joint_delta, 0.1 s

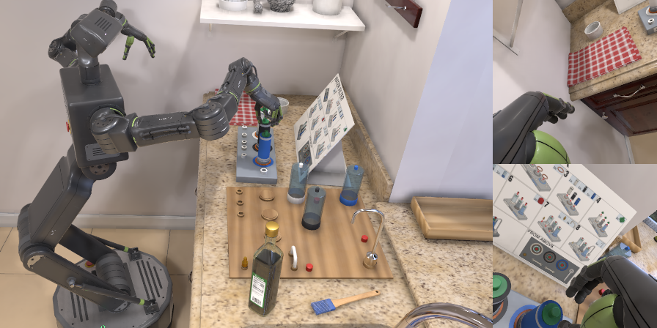R joints 110 34 -94 88 70 -91 81, 583 -185 206, 1 2 -100, 88 -48 0, 28, tips 15 25 125, 23 68 125, 6 69 126, -10 40 66, -22 39 60. L joints 112 107 -62 131 103 -98 26, 260 404 250, 0 -1 -100, -100 0 0, 96, tips 15 12 123, 21 -106 124, 4 -106 125, -13 -107 122, -28 -104 102. Torso joints 420. Base. Camera -107 -1470 1022, 36 74 -57, 92 -39 7

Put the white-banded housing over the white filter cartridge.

R499499500497500501498501t500500500i500500500m500500500r500500500l501500499 L499498499499498501501500 B505499505
